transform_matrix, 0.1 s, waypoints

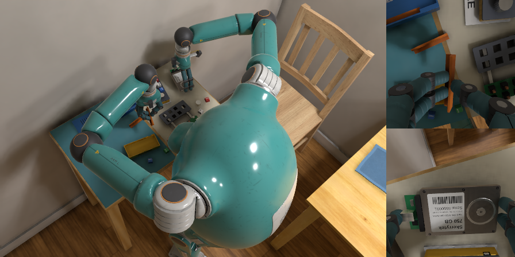R 382 -355 40, 1 -1 -100, -85 52 -1, 122, tips 0 -70 146, 12 69 147, -12 69 147. L 356 -92 103, -2 -1 -100, -64 -77 2, 0, tips 0 8 144, 12 -9 147, -12 -9 147. Base. Camera -101 486 1249, 22 -46 -86, -85 -52 7
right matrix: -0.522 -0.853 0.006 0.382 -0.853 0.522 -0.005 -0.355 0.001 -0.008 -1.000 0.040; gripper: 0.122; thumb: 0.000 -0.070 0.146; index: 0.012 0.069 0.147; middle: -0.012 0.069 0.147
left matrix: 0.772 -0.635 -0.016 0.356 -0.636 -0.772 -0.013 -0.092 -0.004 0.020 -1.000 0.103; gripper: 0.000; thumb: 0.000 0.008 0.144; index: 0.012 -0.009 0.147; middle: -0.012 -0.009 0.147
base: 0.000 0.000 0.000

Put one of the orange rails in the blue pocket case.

right matrix: -0.522 -0.853 0.005 0.381 -0.853 0.522 -0.005 -0.355 0.001 -0.007 -1.000 0.041; gripper: 0.108; thumb: 0.000 -0.059 0.149; index: 0.012 0.061 0.148; middle: -0.012 0.061 0.148
left matrix: 0.453 -0.891 -0.013 0.425 -0.891 -0.453 -0.014 -0.087 0.006 0.017 -1.000 0.112; gripper: 0.001; thumb: 0.000 0.001 0.141; index: 0.012 -0.002 0.143; middle: -0.012 0.000 0.143
base: 0.000 0.000 0.001
